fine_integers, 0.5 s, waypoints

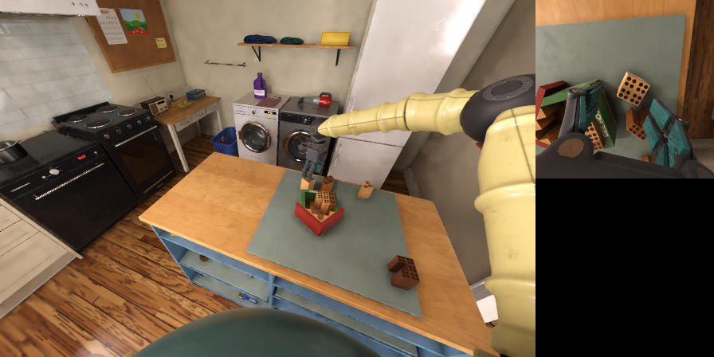R 862 -6 149, -1 0 -100, 90 -44 -1, 76. Base. Camera 132 22 699, 74 20 -65, 26 -97 0
86201,-587,14852,-26646,-16542,69,7592,0,0,0

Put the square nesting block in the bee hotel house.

88324,324,12942,-27996,-14285,-65,7593,4,1,4
